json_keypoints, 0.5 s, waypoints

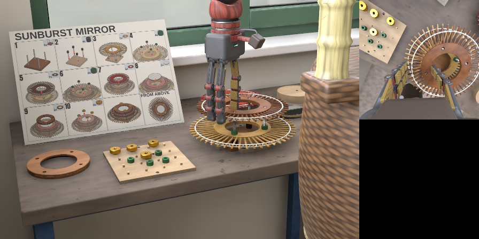R 407 199 104, 0 0 -100, 63 -78 0, 67. Camera -647 569 474, 92 -23 -33, -25 -97 -3
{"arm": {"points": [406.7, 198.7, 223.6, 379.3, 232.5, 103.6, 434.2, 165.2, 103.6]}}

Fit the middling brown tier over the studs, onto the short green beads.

{"arm": {"points": [407.4, 198.8, 188.4, 383.4, 228.7, 68.4, 431.8, 169.3, 68.4]}}
